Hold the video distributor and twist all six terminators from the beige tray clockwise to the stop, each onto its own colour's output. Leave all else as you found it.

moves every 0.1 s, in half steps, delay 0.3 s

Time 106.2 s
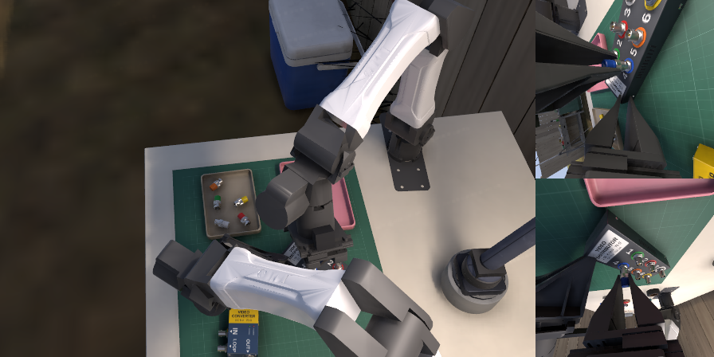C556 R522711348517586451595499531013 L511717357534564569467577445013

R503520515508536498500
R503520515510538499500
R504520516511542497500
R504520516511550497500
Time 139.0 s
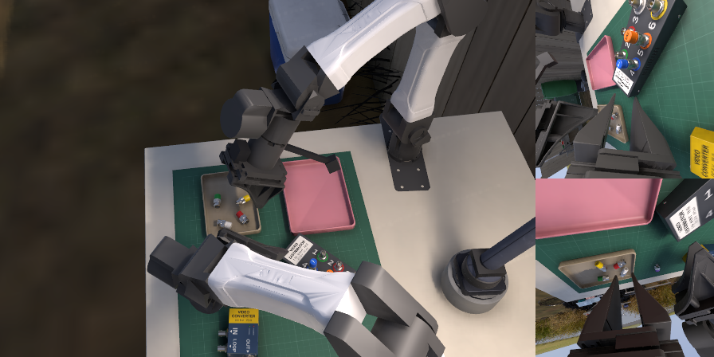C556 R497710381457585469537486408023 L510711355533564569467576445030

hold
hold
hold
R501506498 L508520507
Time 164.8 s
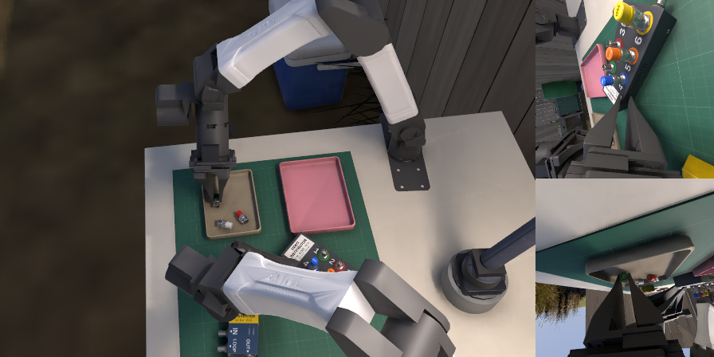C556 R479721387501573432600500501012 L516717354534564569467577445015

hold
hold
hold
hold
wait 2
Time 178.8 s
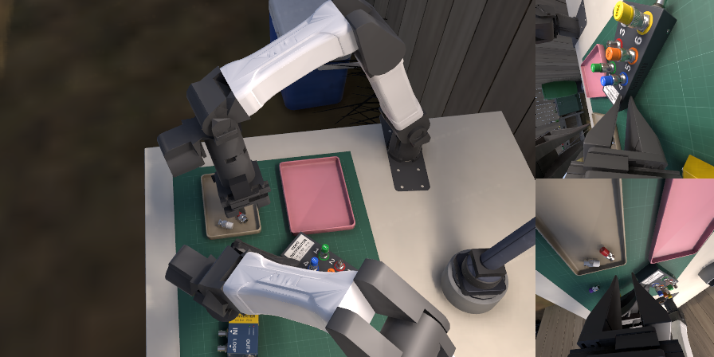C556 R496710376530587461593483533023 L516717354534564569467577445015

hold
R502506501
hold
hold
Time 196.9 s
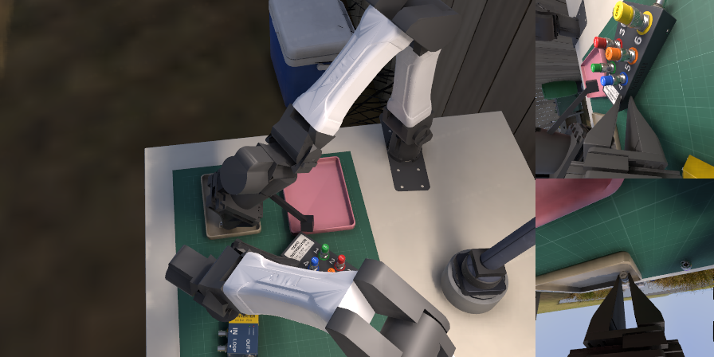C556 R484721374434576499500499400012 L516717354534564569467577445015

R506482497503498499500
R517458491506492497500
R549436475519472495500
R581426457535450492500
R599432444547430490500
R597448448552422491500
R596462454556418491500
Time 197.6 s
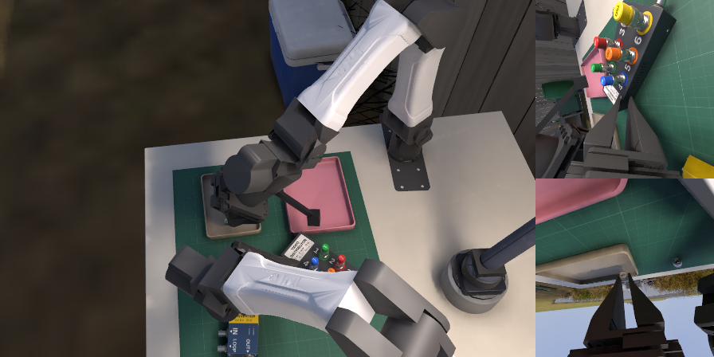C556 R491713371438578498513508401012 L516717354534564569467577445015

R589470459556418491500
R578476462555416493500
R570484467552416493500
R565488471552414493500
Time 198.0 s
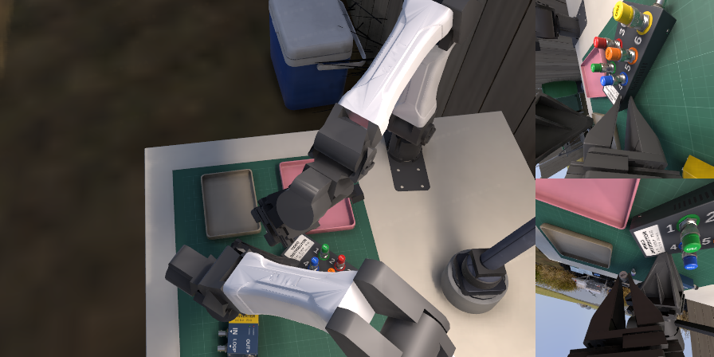C556 R508705362445583495557534425012 L516717354534564569467577445015

R558490471554414494500
R553490473553412496500
R548494477551414495500
R541496482550416497500
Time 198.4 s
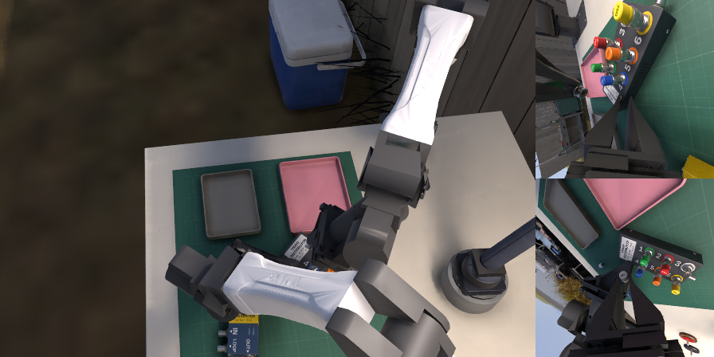C556 R523701354452588496587547483012 L516717354534564569467577445015

R536498482550414497500
R530500485550412497500
R525502489549414496500
R520510493549418496500
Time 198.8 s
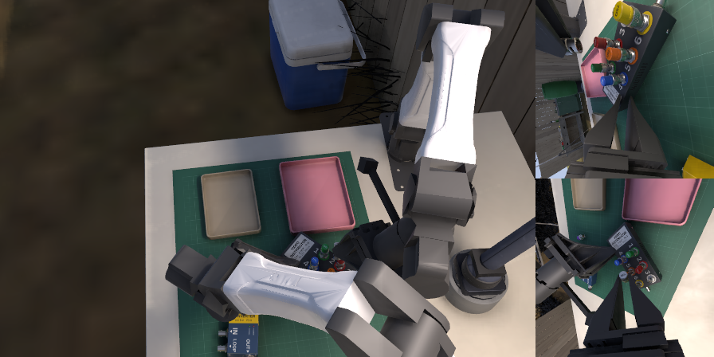C556 R532700350456590500577538551012 L516717354534564569467577445015

R514516496543428497500
R507526500528452500500
R503532502513478501500
R502522501
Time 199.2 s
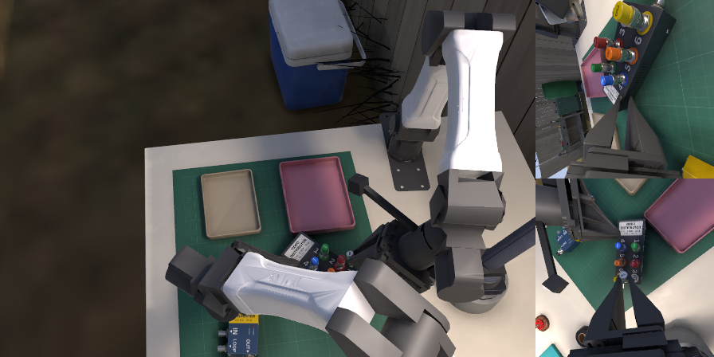C556 R537701347457590505534511593012 L516717354534564569467577445015

hold
hold
hold
R501510498
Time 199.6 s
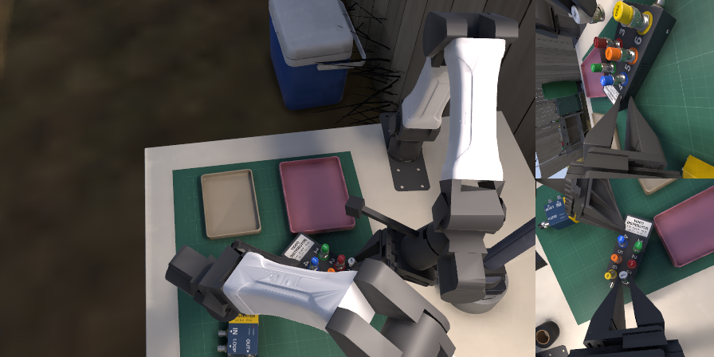C556 R539706347456590507513499599012 L516717354534564569467577445015

R504516498499498502500
R503516499
R500516500
R501516498500500500500
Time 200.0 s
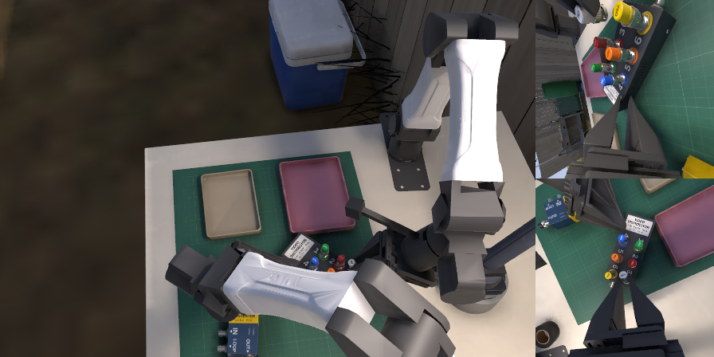C556 R539706347456590506513499599012 L516717354534564569467577445015

R507518500501498498500
R514520499501500494500
R524520498500500488500
R528524495500498488500
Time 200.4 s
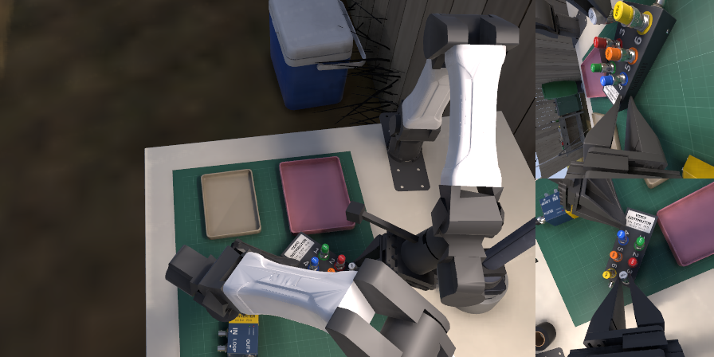C556 R539709346456590506513500599012 L516717354534564569467577445015

R531526495501496491500
R528528495502498504500
R523528497504500516500
R517526498507500525500
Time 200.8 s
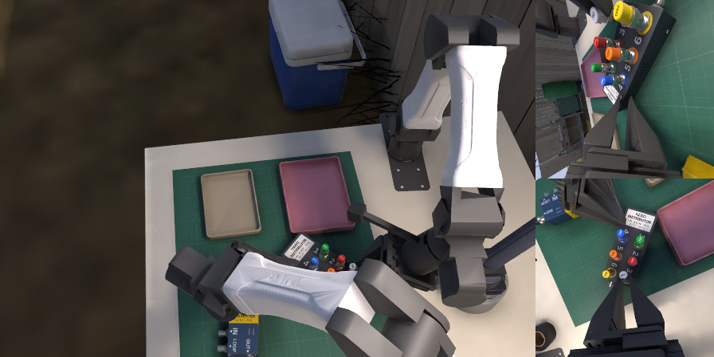C556 R540709346456590505513501599012 L516717354534564569467577445015

R511524502507500527500
R504518500503502518500
R500512500502502508500
R500510500500502500500
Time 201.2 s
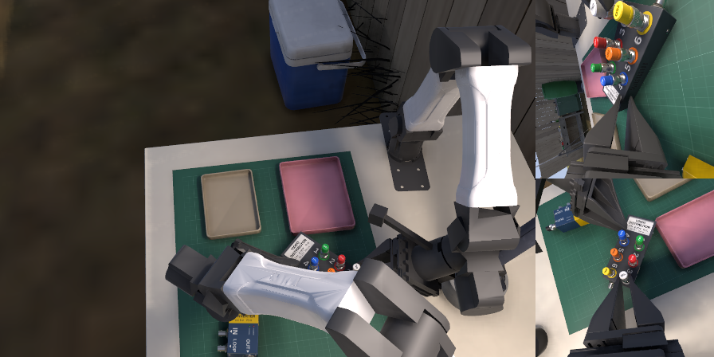C556 R540710346438578508512499599012 L516717354534564569467577445015

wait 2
R500512500501502498510
hold
R503510499499500497500
hold
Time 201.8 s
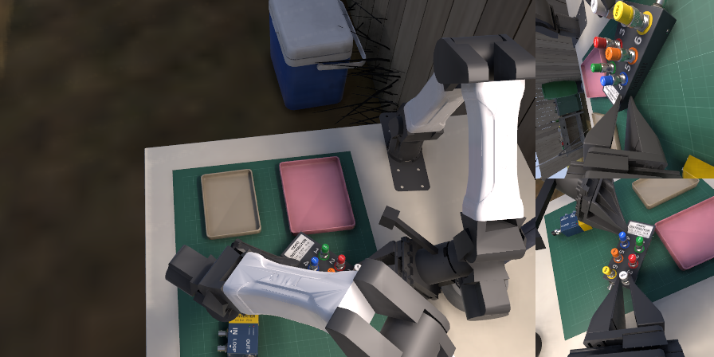C556 R540710347433573509513499599012 L516717354534564569467577445015

R500494500493502496500
R500472500484504488500
R501454498471510470500
R502446497461516443500
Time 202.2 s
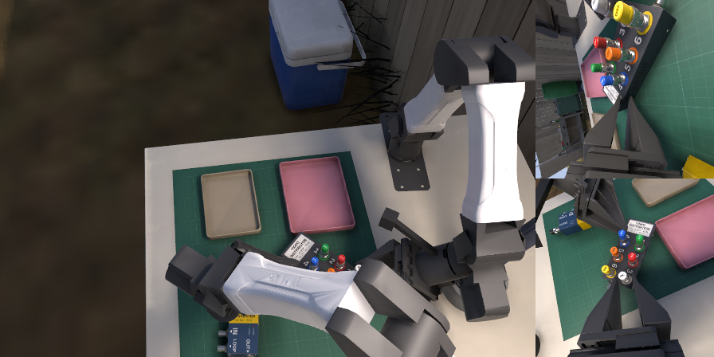C556 R540711346433574509513499599022 L516717354534564569467577445015

R503452495457516422500
R505462496462512411500
R506474497469508406500
R508486498475506403500
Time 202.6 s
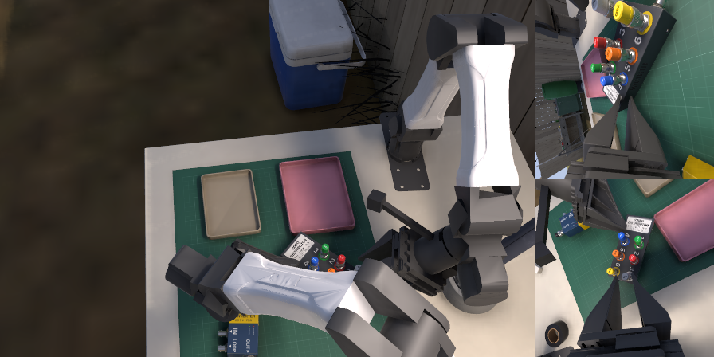C556 R540704346450587500521512597022 L516717354534564569467577445015

R505508499481508408500
R503536499493510424500
R501554498501508447500
R500552500502506473500
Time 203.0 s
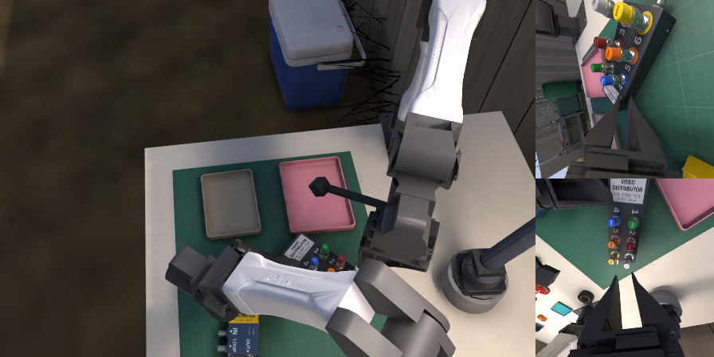C556 R541699346511597481538514592022 L516717354534564569467577445015

R499536502
R499520502
hold
hold
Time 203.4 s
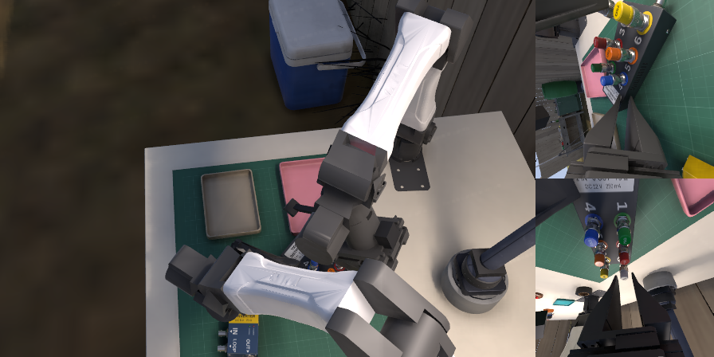C556 R542708345546586476546500589022 L516717354534564569467577445015

hold
R500506500501500498488
hold
hold
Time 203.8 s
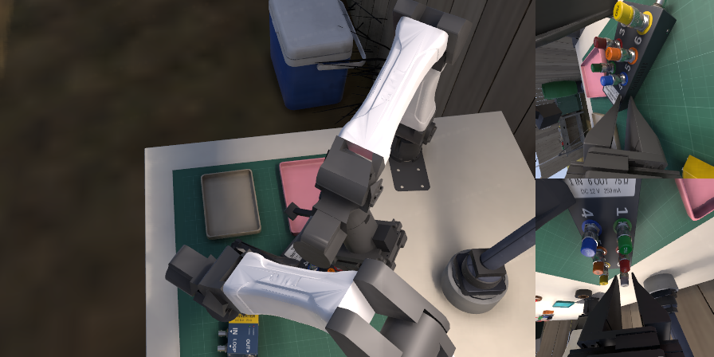C556 R542709345546585476546500589022 L516717354534564569467577445015

hold
R500504500500498500497
R500506500500500500497
R497504501500520500497
R496504500501552498497
R497508501502576497497
R500514504505588499497
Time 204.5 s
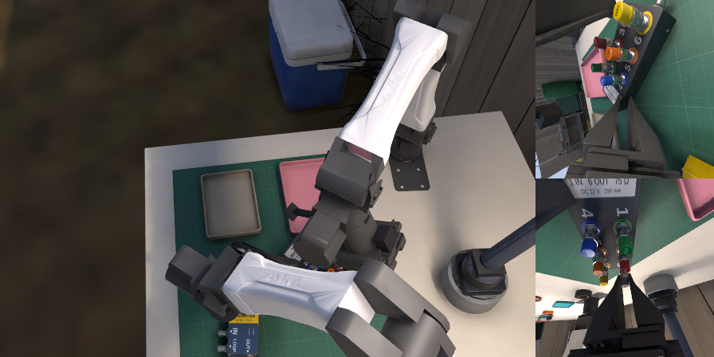C556 R542710345546585475547500588013 L516717354534564569467577445015

R499520509507578500506
R499524513510560499500
R501526514510544499500
R500526516510538499500
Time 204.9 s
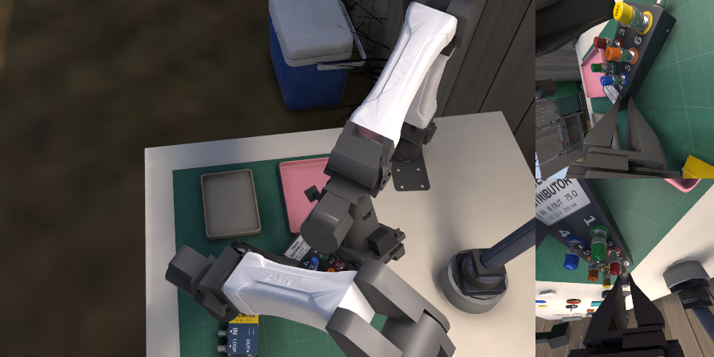C556 R542710345532585458580499560013 L516717354534564569467577445015

R502526517510534499500
R502526517512534500500
R502522517512538500500
R502520517512546500500
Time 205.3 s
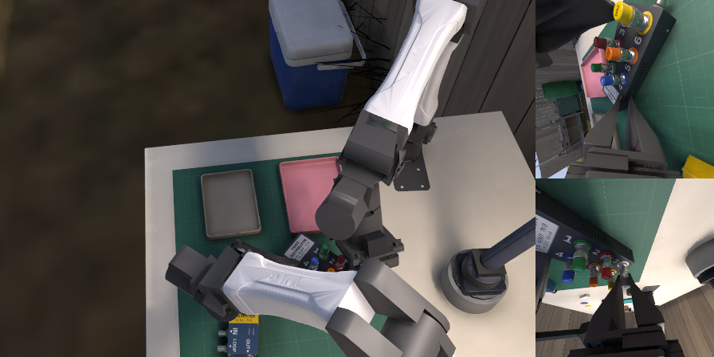C556 R541710345517585450596498528013 L516717354534564569467577445015

R503520518513558498500
R504522521514574499500
R503522523514586499500
R503522523513588498500
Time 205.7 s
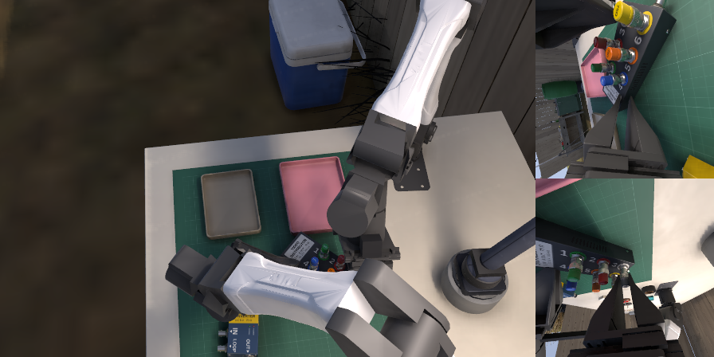C556 R541711345504586449600497503013 L516717354534564569467577445015

R506522522513588498500
R506520522513590498500
R507518520514590496500
R508516518512590495500
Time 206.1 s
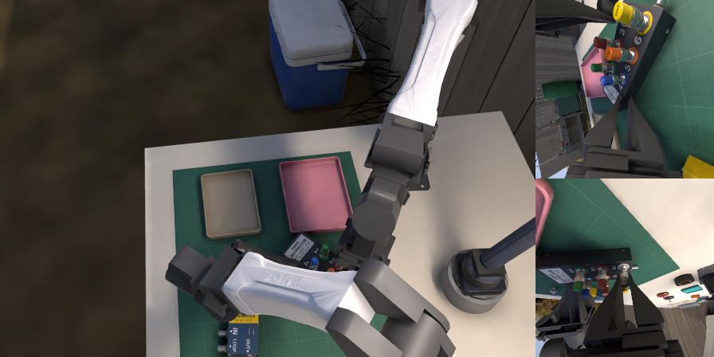C556 R541711345477587456587497450013 L516717354534564569467577445015

R507516516512586495500
R507514516509576496500
R508514514509564496500
R507512511507556495500
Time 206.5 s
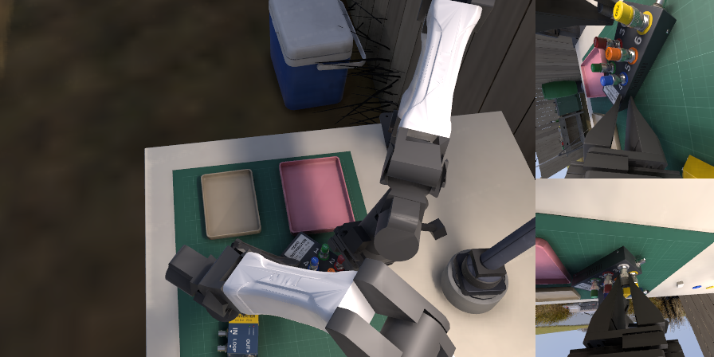C556 R540712346457588479541498409013 L516717354534564569467577445015

R505506507505542496500
R502498504503522499500
R499494502501508503500
R499492502
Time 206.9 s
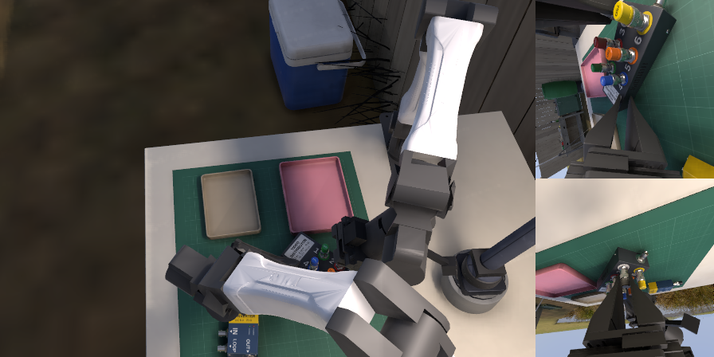C556 R540712346453588502496500400013 L516717354534564569467577445015

R499494502
hold
hold
R499494502500502500510 L498554480480500507518
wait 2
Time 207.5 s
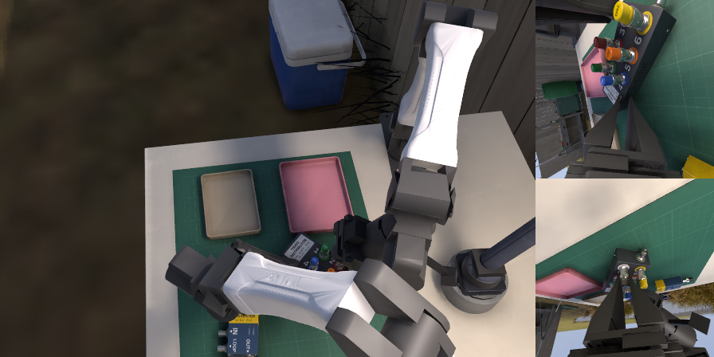C556 R540712346453588506487500401013 L516717354534564569467577445015

L499542486
R502482501 L501528491493502500500
R502464501 L503504502499500497500
R506446517499502497500 L507484508503500495500
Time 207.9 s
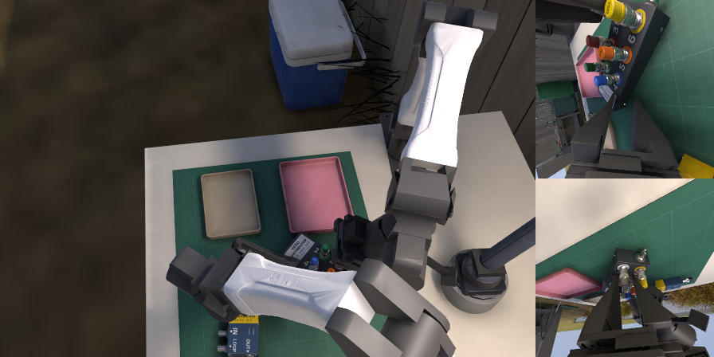C556 R540712346453588507487500401023 L516719354533566567466575443033

R519430548499500495500 L503468506
R536430578497500489500 L503446490
R546442600496500486500 L507418465
R549462611500500484500 L513406441
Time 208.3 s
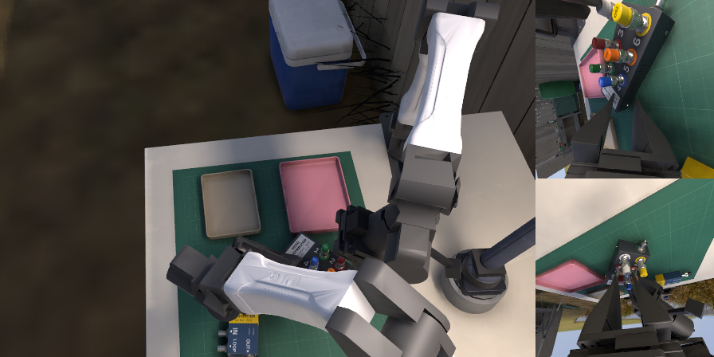C556 R541705349455589507486501401023 L516717354535564569469577444033

R547476610500498484500 L516414417
R538486589501498487500 L521438404501500503500
R528492563499500490500 L525464401
R517496535500500493500 L523488421
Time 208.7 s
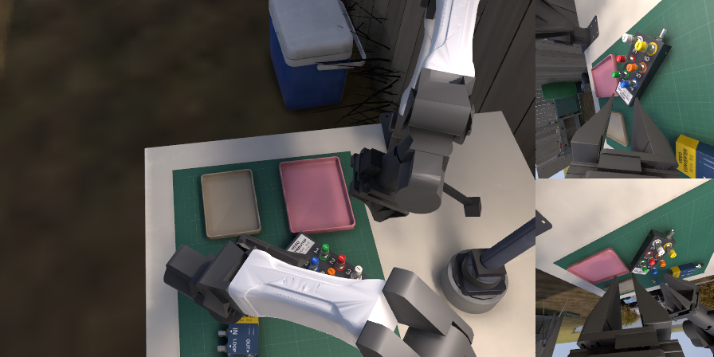C556 R549694368463593505487500401023 L518702346535564568468577444033

R508498518 L515508453
L508514479
L503508490
hold
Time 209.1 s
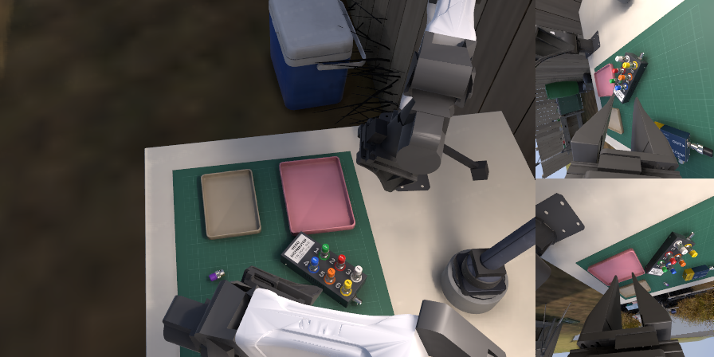C556 R554692378468595504487500401023 L522697329534564569468577444033

hold
hold
hold
hold
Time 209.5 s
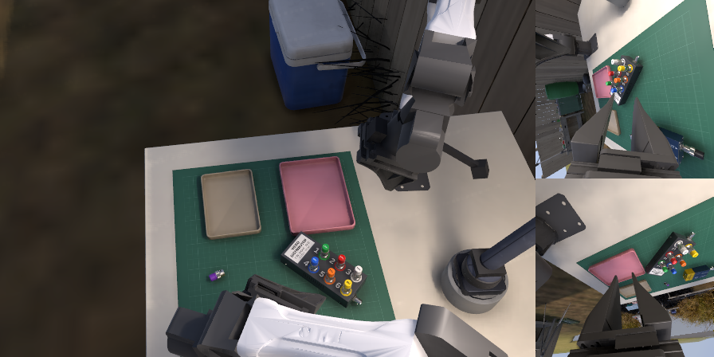C556 R554692379468595504487500401023 L523698328535564569468577444033

hold
hold
hold
hold
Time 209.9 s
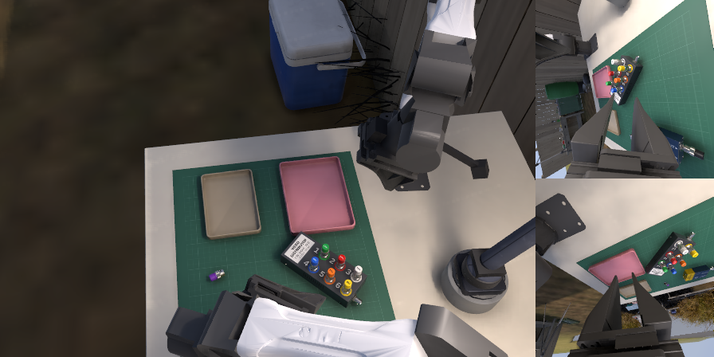C556 R554692379468595504487500401023 L523699328535564568468577444033

hold
hold
hold
hold
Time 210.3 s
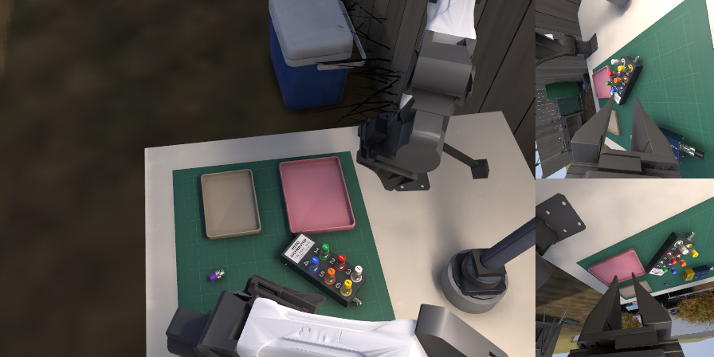C556 R554692379468595504487500401023 L523699328535564568468577444033

done
